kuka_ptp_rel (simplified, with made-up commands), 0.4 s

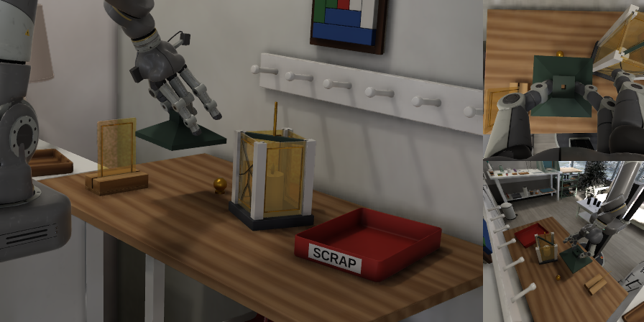R joints -26 9 1 115 -37 39 130, 594 200 217, 49 -2 -87, -6 -100 0, 33, tips 0 -29 175, 30 96 176, 0 27 177, -30 95 176. Torso joints 754. Camera -472 -1190 561, 65 72 -25, 75 -66 4

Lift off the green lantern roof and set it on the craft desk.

PTP_REL {A1 -3.47, A2 4.16, A3 -3.94, A4 10.19, A5 -7.87, A6 -16.75, A7 14.49}
GRIP(17.9)
